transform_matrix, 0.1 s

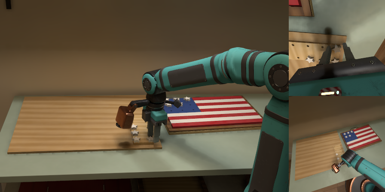R 387 359 40, 0 0 -100, -82 -58 0, 38. Camera -910 201 823, 89 14 -43, 17 -98 5
matrix: 0.579 -0.815 0.003 0.387 -0.815 -0.579 0.000 0.359 0.002 -0.002 -1.000 0.040; gripper: 0.038

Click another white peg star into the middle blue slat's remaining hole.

matrix: 0.579 -0.815 0.003 0.387 -0.815 -0.579 0.000 0.360 0.002 -0.002 -1.000 0.035
